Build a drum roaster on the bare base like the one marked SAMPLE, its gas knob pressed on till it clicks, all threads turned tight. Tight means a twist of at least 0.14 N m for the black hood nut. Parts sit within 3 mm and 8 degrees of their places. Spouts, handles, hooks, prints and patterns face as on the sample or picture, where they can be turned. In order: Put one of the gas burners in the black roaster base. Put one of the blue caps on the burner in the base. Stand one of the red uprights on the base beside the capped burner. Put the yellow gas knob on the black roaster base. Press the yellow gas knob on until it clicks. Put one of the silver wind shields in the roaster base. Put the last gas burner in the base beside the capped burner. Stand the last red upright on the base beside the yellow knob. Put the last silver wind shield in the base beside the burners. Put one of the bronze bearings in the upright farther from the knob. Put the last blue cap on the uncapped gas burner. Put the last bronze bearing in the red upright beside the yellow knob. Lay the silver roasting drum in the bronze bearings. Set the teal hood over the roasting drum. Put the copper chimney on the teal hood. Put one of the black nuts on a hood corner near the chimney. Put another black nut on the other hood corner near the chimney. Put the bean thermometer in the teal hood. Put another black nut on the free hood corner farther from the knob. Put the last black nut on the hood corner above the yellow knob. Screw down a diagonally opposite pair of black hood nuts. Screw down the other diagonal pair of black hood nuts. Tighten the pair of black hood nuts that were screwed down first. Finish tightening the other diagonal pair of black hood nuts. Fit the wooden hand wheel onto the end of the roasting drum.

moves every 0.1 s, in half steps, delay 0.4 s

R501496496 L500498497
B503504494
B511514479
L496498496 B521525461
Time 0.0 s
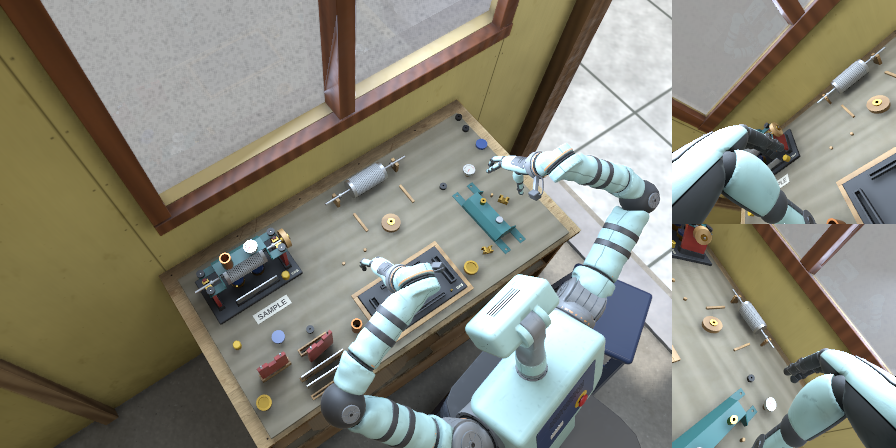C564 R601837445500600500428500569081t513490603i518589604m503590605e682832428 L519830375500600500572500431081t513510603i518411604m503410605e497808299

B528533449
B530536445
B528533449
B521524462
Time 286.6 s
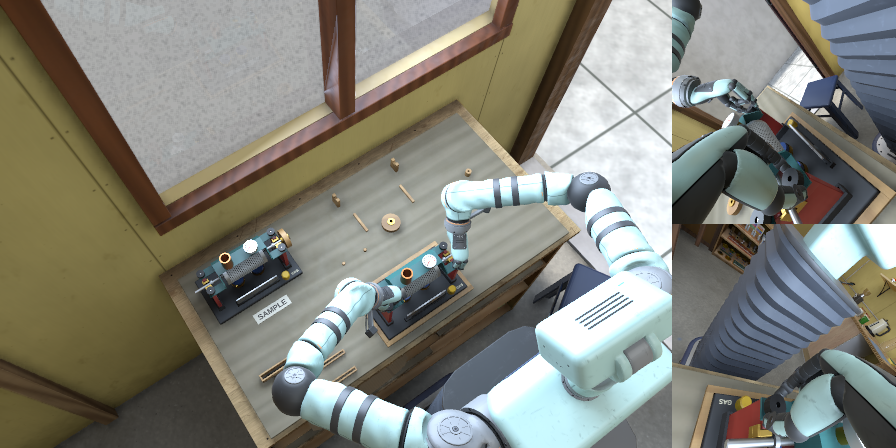C564 R570863399500600500490500401008t511524604i513552605m505537554e635796413 L525863369499600500409499458008t515475605i513446605m505462554e475786302

R504498498500604500500e552502487 L501496498499608502500e559496577
R503498495499602502500e551556465 L501496498499606502500
R503498495501602503500 L503496499499606502500
R502498497503608502500t504510497m500501499 L501496498499610502500
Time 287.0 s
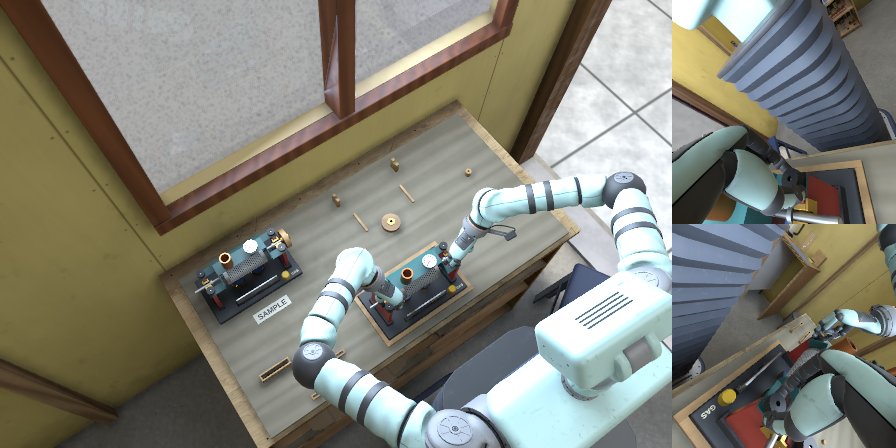C564 R570863399501600500418501443008t512525604i513553605m505537553e654796413 L525863369500600500409500541008t514475604i513446605m505462553e483792316

R501498498504612500500 L499494497499612502500t498489497
R501496498504596500500 L499496497501594503500
R501496498503570499500 L501496498501570503500e517492515
R499496497503538499500 L501496498499540502500
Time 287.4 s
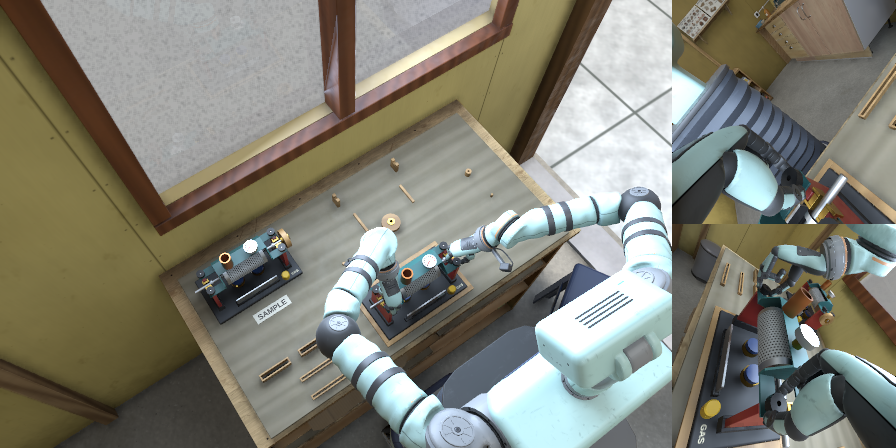C564 R570863399501600499401501517008t512525604i513554605m505537553e665804407 L525863369501600500467500594008t513474604i513446605m505462553e495791329

hold
R501496498503502499500
hold
Rt502509498i501490497 Lt501491498i502511497
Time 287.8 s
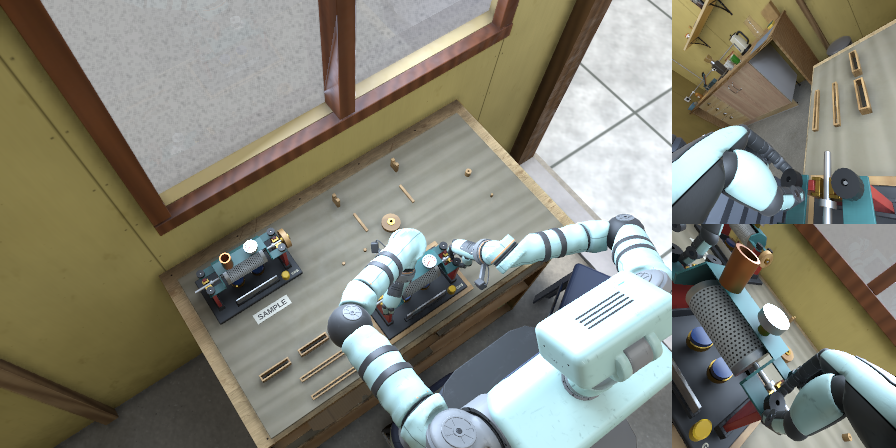C564 R570863400500600499430501572008t514525604i513553605m505538552e661820398 L525863369500600500528500596008t511474604i513446605m505462553e500790335

R500498496500502500500t500503499i500496499 L501496498500504500500t501497499i501504499
Rt500499500i500501500 Lt500501500i500499500
R501496498500484500500t500499500i500501500 L501496498502484501500i500499500
R501496498501460498500t500498500i500502500 L501496498502458501500t500502500i500499500
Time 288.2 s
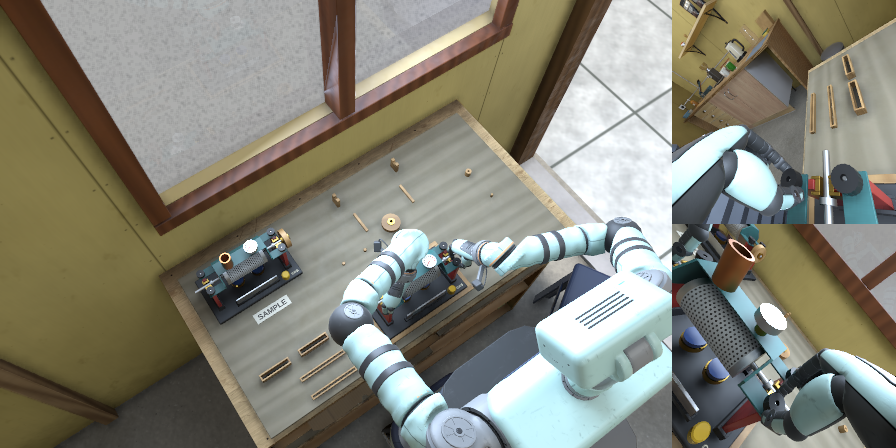C564 R570863400500600500432500574008t514524604i513553605m505538552e660822396 L525863369500600499530501595008t511474604i513446605m505462553e501790335

R499498497501430498500t500497500i500502500 L502496497500430500500t500502500i500498500
R500498496500406500500t500496500i500503500 L499498497501408498500t500505500i500496500m500500501
R502496497499398502500t500498500i501503500 L499498497501398498500m500501504
R501496498497396501500 L499496497500396500500t501503500i500498500m500500505
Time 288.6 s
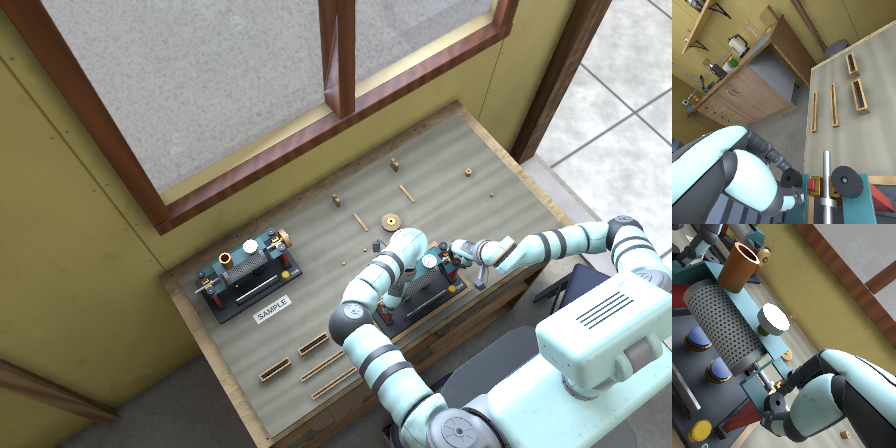C564 R570863399500600500426500568011t514523604i513555606m505538552e661821397 L525863370499600500522500597010t511476604i513444606m505462553e501790335

R498496499498396499500i500501500m500500501e468432539 L499498497500396500500m500500505e451500453
R497494501500398500500m500499502 L498498496501396498500i500501500m500500505
R498494499499396502500m500500505 L499498497501396498500m500501503
R499494495497394501500m500500505 L499496497503396499500m500501503
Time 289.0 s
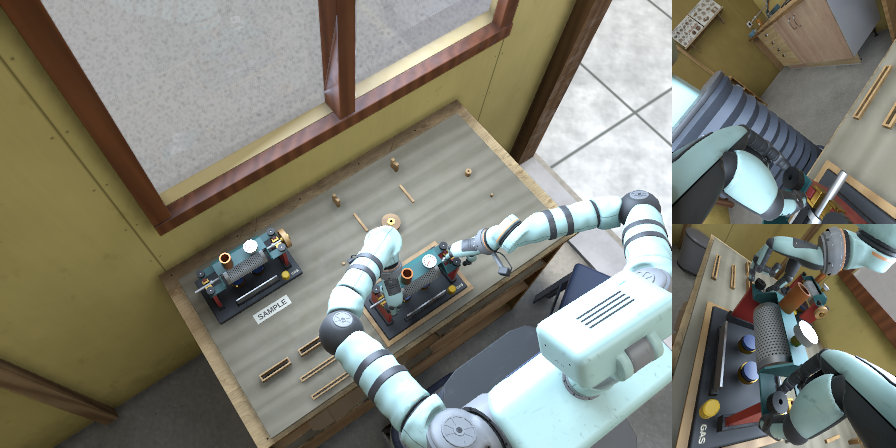C564 R571863399501600500400501504016t513520604i513559606m505538552e665806406 L525863370499600500455500589016t511480604i513440606m505463555e496790331

R500494493498394499500t499499500m500500505 L500496496503396499500m500500502e452490428
R500494496498394499500m500500504 L500498496503396499500
R500496496500394500500m500500502 L499498497502396501500m500500501
R500496496500396500500m500500502 L498498499502398501500e477448472
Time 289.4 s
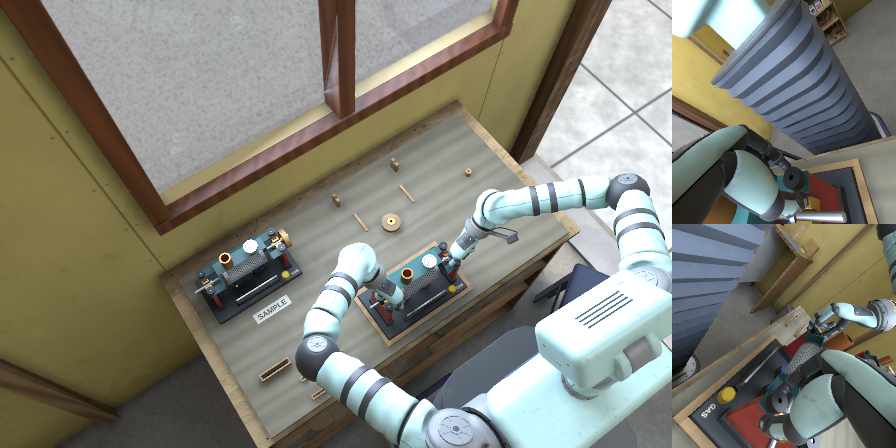C564 R571863400500600501426501433016t513520604i513559606m505537555e657797412 L525863370499600499405500530016t512480604i513440606m505463560e485791319

R502496497501412498500 L501496498503414499500e488432500
R503496499501428498500 L508496495502432497500e492470493
R503498499501436498500m500500501 L509496496500438496500e492542463
R502498497501428498500m500500501 L505496499500428500500e496586444
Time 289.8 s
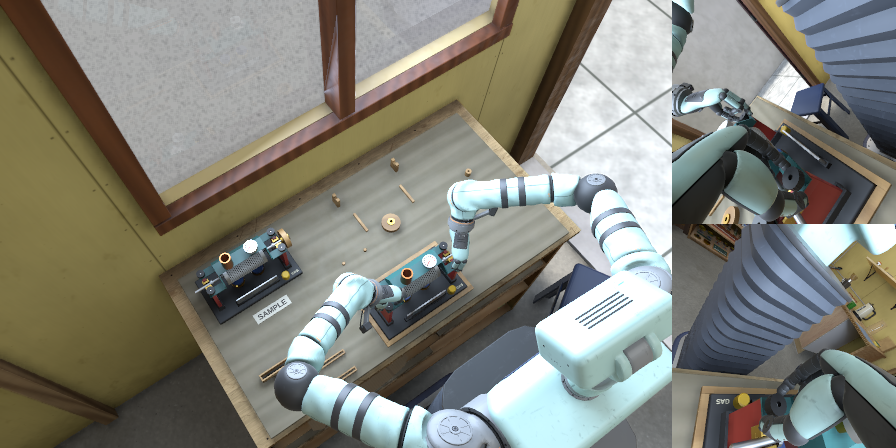C564 R570863399499600500496500400017t513519604i513559606m505537560e640798413 L524863370498600499412498453016t512480604i513440606m505463562e476786305

R502496497503412499500 L499498497501410503500
R501496498503400499500 L497496501503398502500
R501498498501396498500m500499501 L499496502503394502500
R503498499501408498500 L502496501502406501500
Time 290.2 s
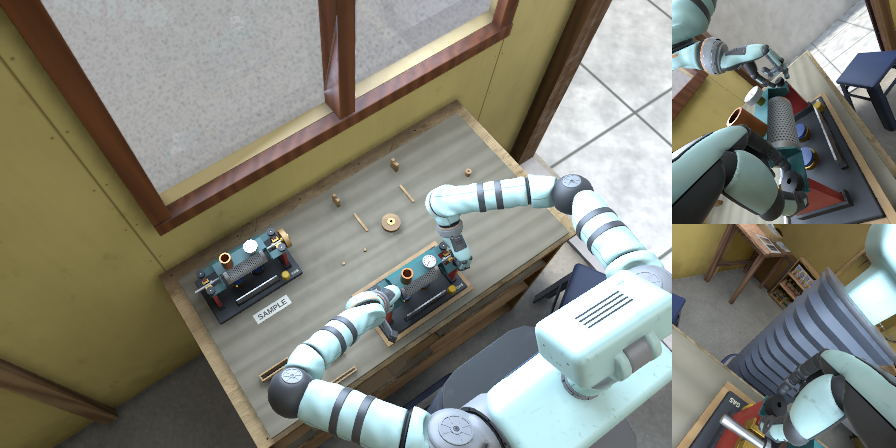C564 R571863399499600500550500413016t513519604i513559606m505537561e626796412 L525863369500600498449499414016t512480604i513440606m505464562e473782301

R503498499500430500500 L502496501502428501500
R503498499500456500500 L504498500501454503500
R503496499502482501500 L504498500
hold
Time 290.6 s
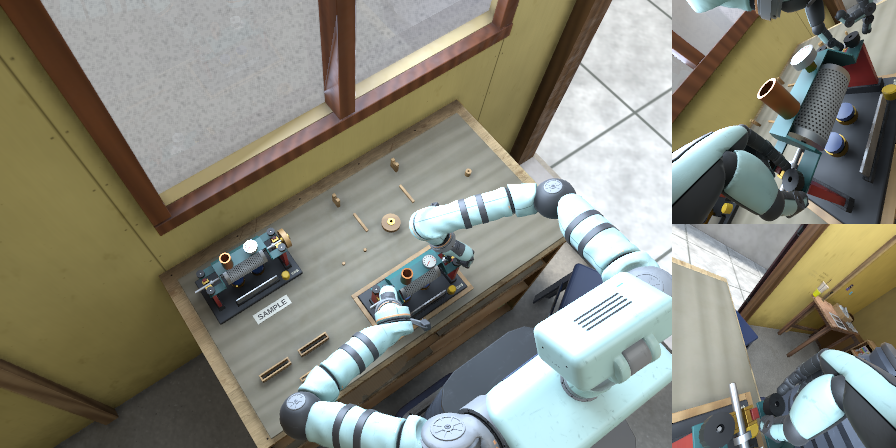C564 R570863399500600500595500470016t513519604i513559606m505537562e616795409 L525863369501600499521499402016t512480604i513440606m505464562e477803294

hold
R501498498
hold
R501498498500500500500t500502500i500496499 L501498498500498500500t501497500i500505499
